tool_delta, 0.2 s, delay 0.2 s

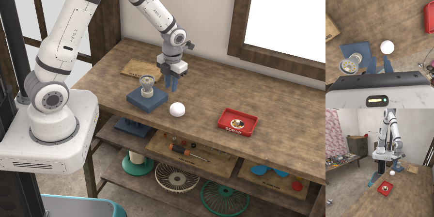R 48 937 1225, -1 100 -1, 72 0 -69, 21. Base. Camera 1051, 1 65 76, 100 -2 0

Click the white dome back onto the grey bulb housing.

R507532540500500500500 B500500500
